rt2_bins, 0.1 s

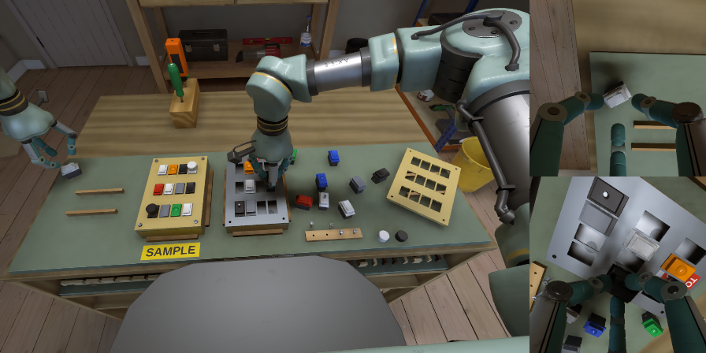R 472 -43 98, -6 0 -100, 100 0 -6, 20, tips 0 -17 145, 15 9 146, -17 9 146. L 581 499 94, 0 0 -100, 52 -85 0, 38, tips 0 27 147, 23 -13 147, -24 -13 147. Base. Head -4 52. Camera 102 -3 581, 61 -4 -79, -7 -100 0

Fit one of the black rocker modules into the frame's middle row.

0 128 128 128 128 128 128 246 128 128 128 128 128 128 128 128 128 128 128 128 128 128 128 187 128 128 128 128 128 128 128 128 128 128 128 128 128 128
